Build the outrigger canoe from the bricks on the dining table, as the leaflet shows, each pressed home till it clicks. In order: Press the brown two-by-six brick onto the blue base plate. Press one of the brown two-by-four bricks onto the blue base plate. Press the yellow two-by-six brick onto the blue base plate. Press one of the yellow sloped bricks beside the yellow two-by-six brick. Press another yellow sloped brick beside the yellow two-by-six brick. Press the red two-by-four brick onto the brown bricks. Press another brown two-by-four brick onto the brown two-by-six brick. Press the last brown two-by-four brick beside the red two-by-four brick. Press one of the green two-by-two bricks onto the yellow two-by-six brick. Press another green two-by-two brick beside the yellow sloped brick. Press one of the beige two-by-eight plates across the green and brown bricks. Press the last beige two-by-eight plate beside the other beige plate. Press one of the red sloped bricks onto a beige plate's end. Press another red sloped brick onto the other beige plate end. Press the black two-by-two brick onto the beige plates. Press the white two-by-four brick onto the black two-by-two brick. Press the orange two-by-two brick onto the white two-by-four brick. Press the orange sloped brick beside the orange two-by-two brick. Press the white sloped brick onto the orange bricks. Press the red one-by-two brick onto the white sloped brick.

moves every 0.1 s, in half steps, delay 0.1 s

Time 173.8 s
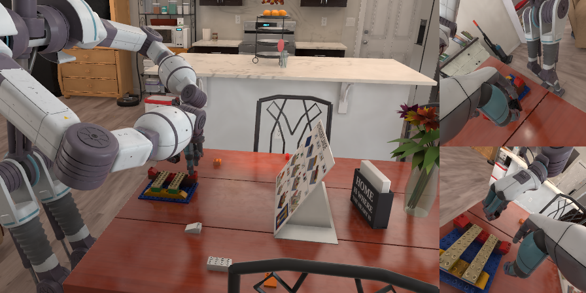C521 R478640565500600501518499598036t522519653i521596654m509555590e429576437 L456642593499600502542498591026t522466653i534420655m510420654e416541700

L500504411494456497500
L500508447494474497500
L500510478496488499500
L499512494498496500500
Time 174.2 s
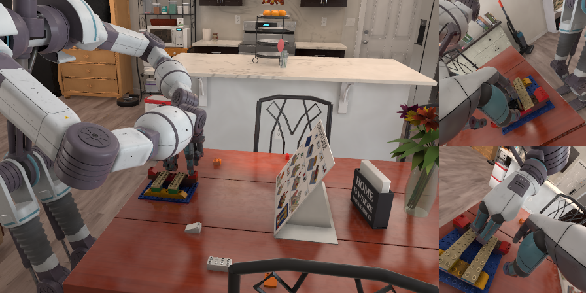C521 R478640565500600500518499598036t522518653i521597654m509554593e429576437 L457643578500600501517499599026t522466653i534420655m510420654e419548697

L500510500
hold
hold
hold
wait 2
